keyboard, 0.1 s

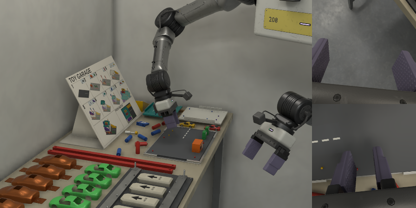R 76 637 1697, 34 94 -10, -29 0 -96, 28. L 292 543 1170, -53 82 -21, -36 0 93, 94. Base. Camera 724, 1 31 95, 100 -2 0

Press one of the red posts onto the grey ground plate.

R> a22 r2 s15 i1 j3
